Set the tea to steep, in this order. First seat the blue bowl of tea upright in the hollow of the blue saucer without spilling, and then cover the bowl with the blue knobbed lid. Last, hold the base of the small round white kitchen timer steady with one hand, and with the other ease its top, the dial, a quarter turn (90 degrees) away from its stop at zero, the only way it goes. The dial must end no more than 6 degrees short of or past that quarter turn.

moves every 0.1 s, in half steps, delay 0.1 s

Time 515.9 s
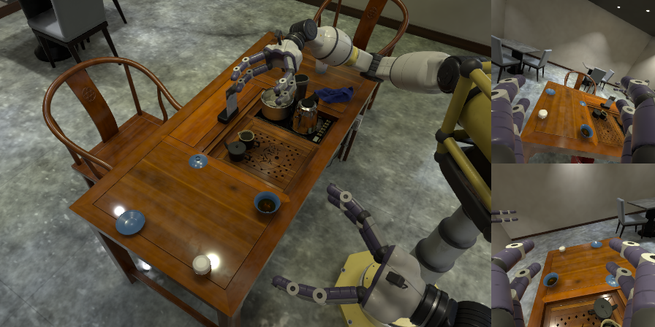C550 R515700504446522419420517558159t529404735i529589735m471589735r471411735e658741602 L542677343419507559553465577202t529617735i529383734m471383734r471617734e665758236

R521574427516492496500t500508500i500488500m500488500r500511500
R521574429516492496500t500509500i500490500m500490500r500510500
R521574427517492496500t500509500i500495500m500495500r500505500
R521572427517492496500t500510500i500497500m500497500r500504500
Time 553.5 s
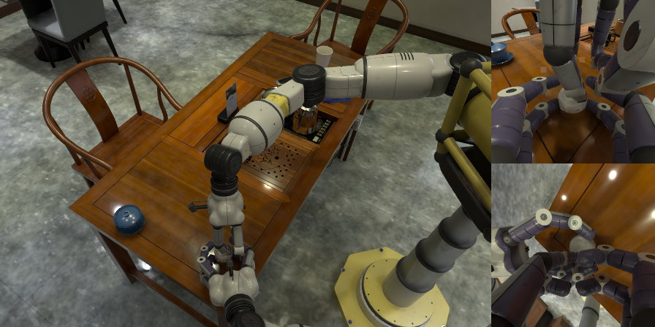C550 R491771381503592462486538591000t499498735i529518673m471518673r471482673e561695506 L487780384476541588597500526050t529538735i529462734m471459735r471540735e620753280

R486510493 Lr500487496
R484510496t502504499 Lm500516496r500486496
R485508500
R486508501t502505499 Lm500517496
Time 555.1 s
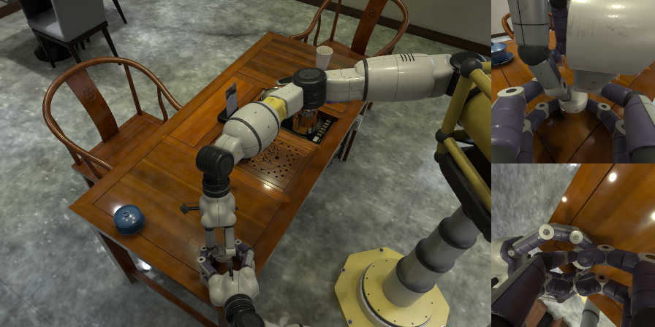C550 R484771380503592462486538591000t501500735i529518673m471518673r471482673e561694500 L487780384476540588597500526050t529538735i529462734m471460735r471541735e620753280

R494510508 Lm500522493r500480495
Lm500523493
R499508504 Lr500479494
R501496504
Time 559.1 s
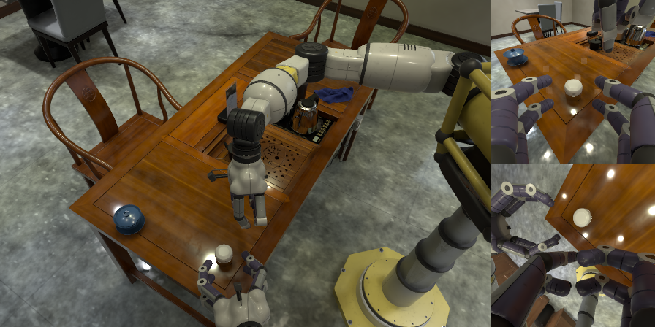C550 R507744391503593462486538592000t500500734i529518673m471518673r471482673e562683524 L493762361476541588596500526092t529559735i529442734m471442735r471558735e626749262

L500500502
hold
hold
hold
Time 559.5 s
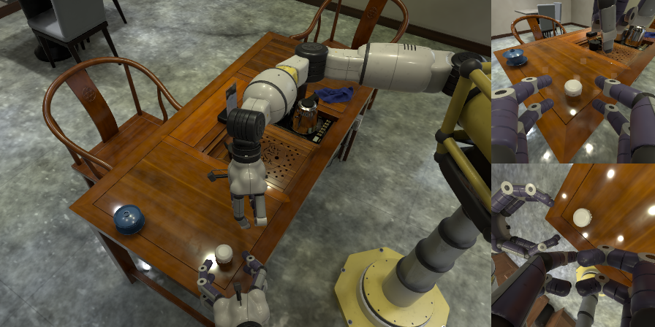C550 R507744391503593462486538592000t500500734i529518673m471518673r471482673e562683524 L493762361476541588597500526092t529559735i529442734m471442735r471558735e626749262

hold
hold
hold
hold
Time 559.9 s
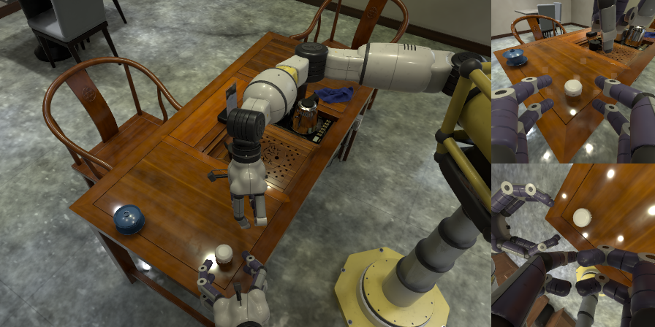C550 R507744391503593462486538592000t500500734i529518673m471518673r471482673e562683524 L493762361476541588597500526092t529559735i529442734m471442735r471558735e626749262

hold
hold
hold
hold
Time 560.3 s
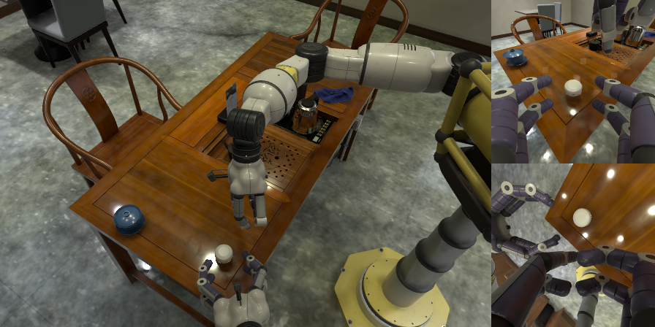C550 R507744391503593462486538592000t500500734i529518673m471518673r471482673e562683524 L493762361476541588597500526092t529559735i529442734m471442735r471558735e626749262

hold
hold
hold
hold
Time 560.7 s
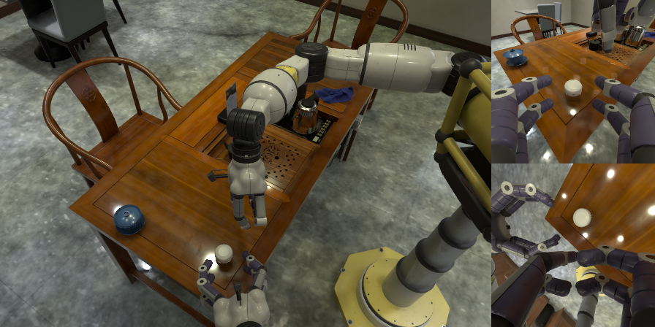C550 R507744391503593462486538592000t500500734i529518673m471518673r471482673e562683524 L493762361476541588597500526092t529559735i529442734m471442735r471558735e626749262

done
